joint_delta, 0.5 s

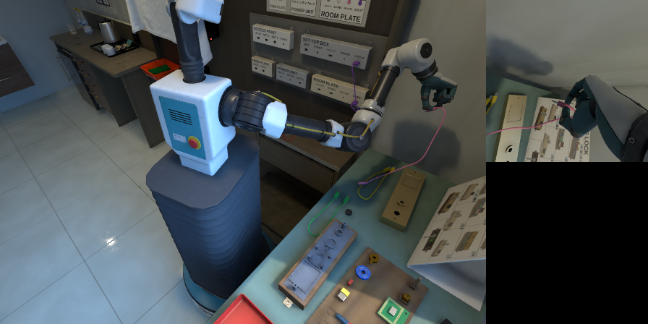R joints 46 54 82 9 -105 5, 410 -673 1111, -36 -29 -89, 74 -67 -8, 0, tips 18 35 106, 19 55 108, 7 45 62, -10 43 56, -22 42 51. Torso joints 333. Base. Camera -560 -507 1643, 62 39 -68, 48 -88 -7

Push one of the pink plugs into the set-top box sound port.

R524461584149535522501t501516491i502485490m500500500r500500500l500500500 B500500500
